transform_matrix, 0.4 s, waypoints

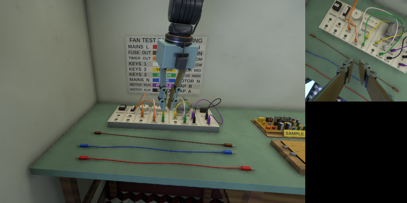R 353 -616 166, 11 -16 -98, -93 -35 -5, 20. Base. Camera 361 2 416, 8 -93 -36, -100 -8 1
matrix: 0.337 -0.934 0.115 0.353 -0.922 -0.353 -0.163 -0.616 0.192 -0.051 -0.980 0.166; gripper: 0.020
base: 0.000 0.000 0.000

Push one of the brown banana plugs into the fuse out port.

matrix: 0.614 -0.786 -0.073 0.286 -0.781 -0.618 0.093 -0.605 -0.118 0.000 -0.993 0.146; gripper: 0.019
